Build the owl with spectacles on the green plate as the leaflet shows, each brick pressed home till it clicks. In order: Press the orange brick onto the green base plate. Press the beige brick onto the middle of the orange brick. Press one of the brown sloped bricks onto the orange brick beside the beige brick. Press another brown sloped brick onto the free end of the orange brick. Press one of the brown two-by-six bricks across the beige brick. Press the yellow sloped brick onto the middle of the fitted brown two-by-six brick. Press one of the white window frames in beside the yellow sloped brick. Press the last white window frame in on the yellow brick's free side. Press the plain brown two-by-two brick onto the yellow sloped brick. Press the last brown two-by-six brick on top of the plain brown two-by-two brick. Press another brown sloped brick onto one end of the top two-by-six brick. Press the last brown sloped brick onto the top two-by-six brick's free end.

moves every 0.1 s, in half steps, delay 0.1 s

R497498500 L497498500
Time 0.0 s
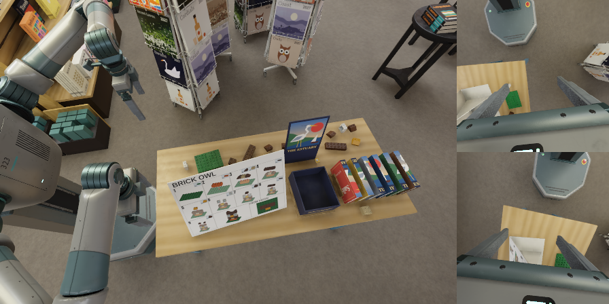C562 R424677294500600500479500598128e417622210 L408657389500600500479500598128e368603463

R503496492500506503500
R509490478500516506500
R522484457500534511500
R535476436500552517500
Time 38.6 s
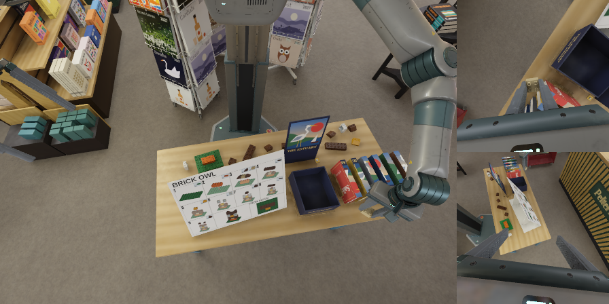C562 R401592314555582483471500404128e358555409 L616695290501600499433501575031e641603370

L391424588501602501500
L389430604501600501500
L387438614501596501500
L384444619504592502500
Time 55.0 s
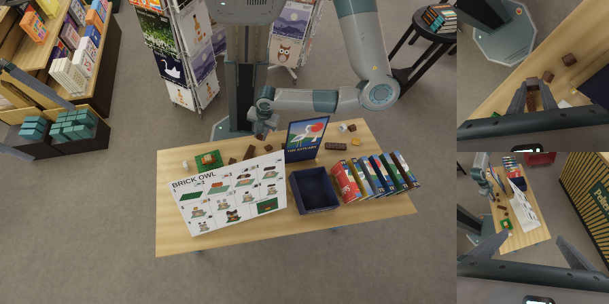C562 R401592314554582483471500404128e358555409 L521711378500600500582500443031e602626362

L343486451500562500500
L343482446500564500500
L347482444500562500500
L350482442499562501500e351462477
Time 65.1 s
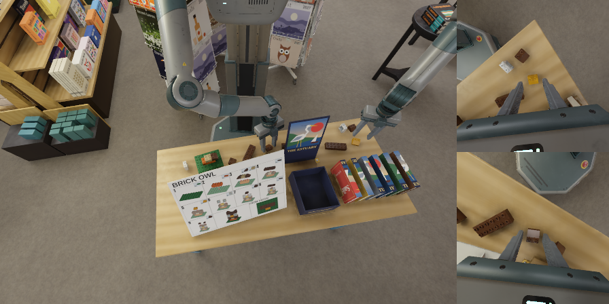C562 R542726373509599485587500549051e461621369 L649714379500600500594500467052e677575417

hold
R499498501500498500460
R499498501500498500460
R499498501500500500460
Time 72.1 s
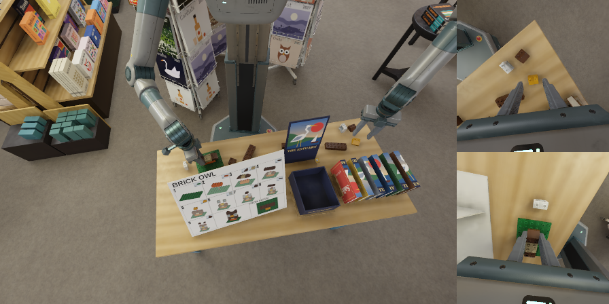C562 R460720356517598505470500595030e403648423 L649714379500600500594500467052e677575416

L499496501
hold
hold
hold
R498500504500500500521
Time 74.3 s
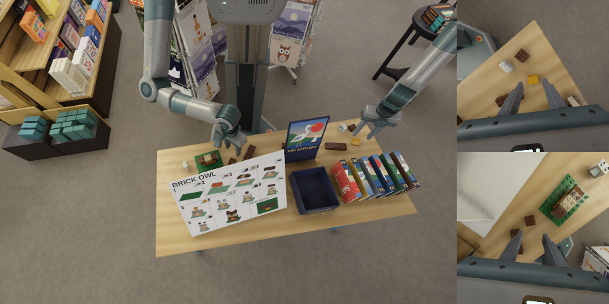C562 R506711364501600503418499557051e429647399 L649714379500600500594500467052e677575417

R579520516494466503500
R545516509496480501500
R520510506
hold
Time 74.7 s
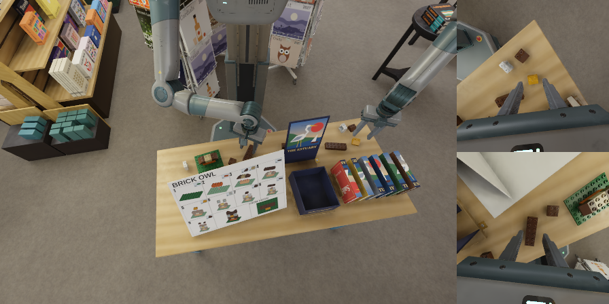C562 R517714366499600500410499544051e438647396 L649714379500600500594500467052e677575417

hold
hold
hold
R499512501
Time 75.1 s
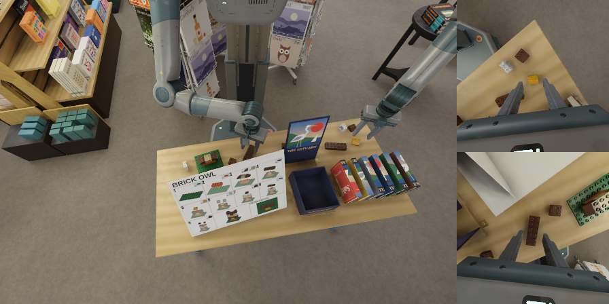C562 R517714366499600500410499544051e438647396 L649714379500600500594500467052e677575417

R499526501
R499544501
R500554503500500497500
R499554501
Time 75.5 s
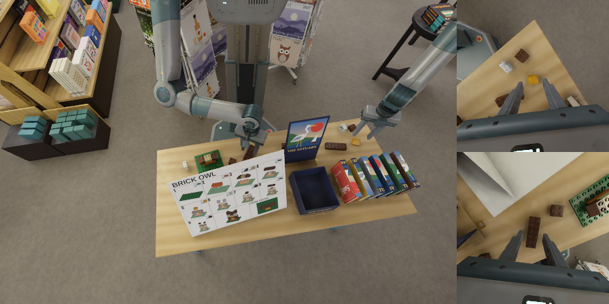C562 R517720366500600501410499544051e439648398 L649714379500600500594500467052e677575417

R497548503
R499530501
hold
hold
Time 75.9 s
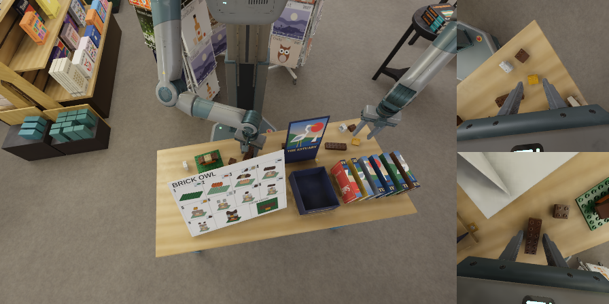C562 R517727366500600501410500544051e439649399 L649714379500600500594500467052e677575417

hold
hold
R497498503499500501460
R497498503499500501460
R499498501500500500460
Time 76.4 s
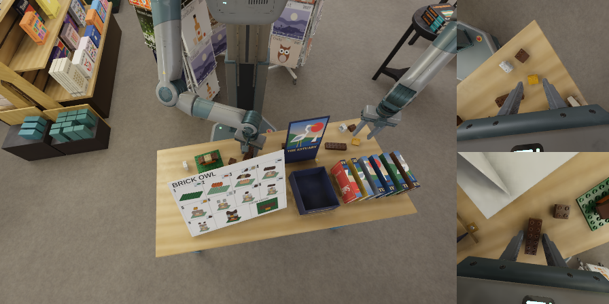C562 R517727366500600500410500544030e439649399 L649714379500600500594500467052e677575417

R499498501500500500490
R499500501500500500490
R499498501500500500490
R499490501
R499472501
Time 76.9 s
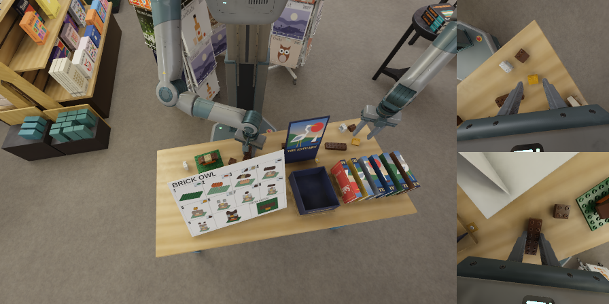C562 R517727366500600500410500544031e439649399 L649714379500600500594500467052e677575417

R482450495500510500500
R454432483497526500500
R417424474499542501500
R386424468497556503500e407470492
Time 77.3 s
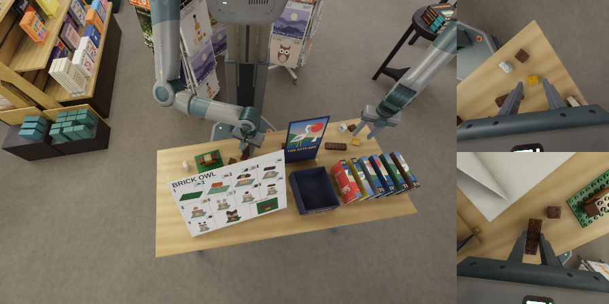C562 R509716363500600499418500557031e434648399 L649714379500600500594500467052e677575417

R365432472499562501500e391464499
R351444477499566501500e382466516
R345460485501568499500
R343472492501568499500
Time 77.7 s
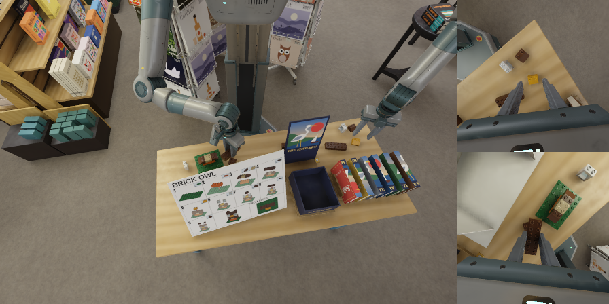C562 R486707359500600499444500583031e415643401 L649714379500600500594500467052e677575417

R359486497501562499500
R388500499500550500500
R426512501500534500500
R460518499
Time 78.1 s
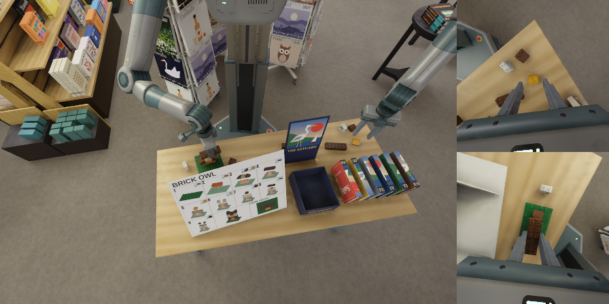C562 R468707358500600500468500595031e402641410 L649713379500600500594500467052e677575417

R484516501
hold
hold
R499500501500500500500
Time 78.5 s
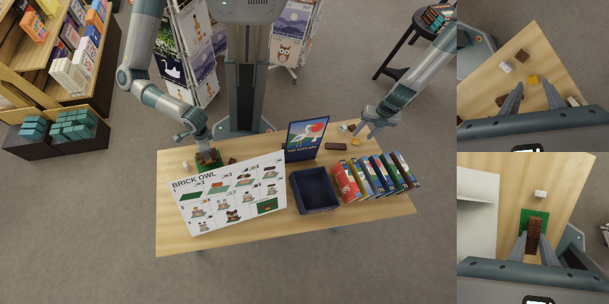C562 R467709358500600500470500595031e401641412 L649714379500600500594500467052e677575417

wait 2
R499506501
R499514501
R499520501
R499522501
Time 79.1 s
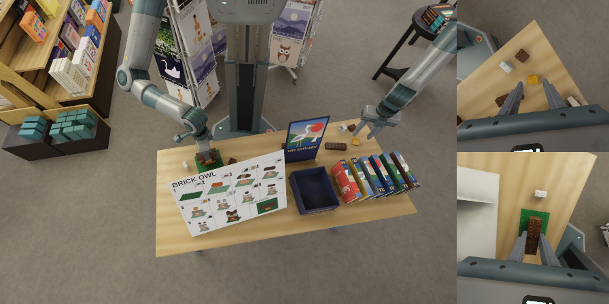C562 R467711358500600500470500595031e401642412 L649714379500600500594500467052e677575417

R499520501
R500516503
R500512503
R498512504
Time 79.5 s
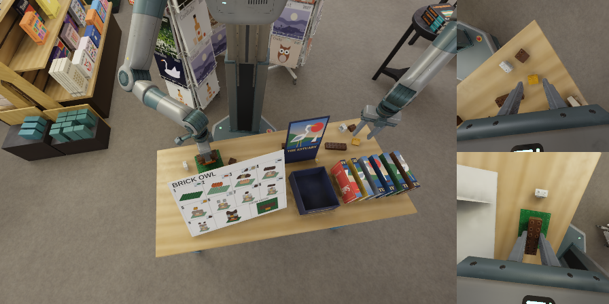C562 R467714358500600500470500595031e402643413 L649714379500600500594500467052e677575417

R497518503
R497524503
R497528503
R497534503
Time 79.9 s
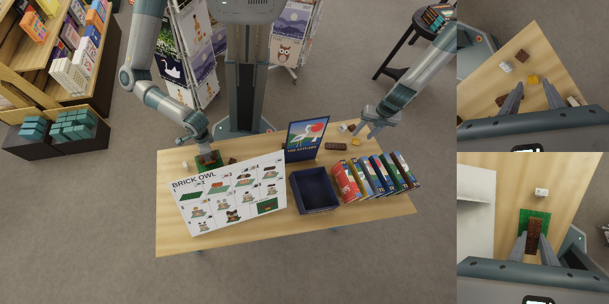C562 R467715358500600500470500595031e403643413 L649714379500600500594500467052e677575417

R497532503
R497536503
hold
R497526503
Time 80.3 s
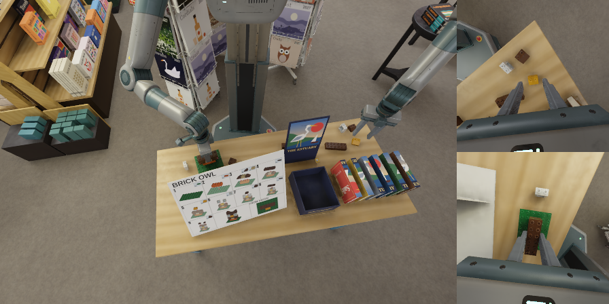C562 R467717358500600500470500595031e403643413 L649714380500600500594500467052e676575416

R497508503
R497494503
R497490503
hold
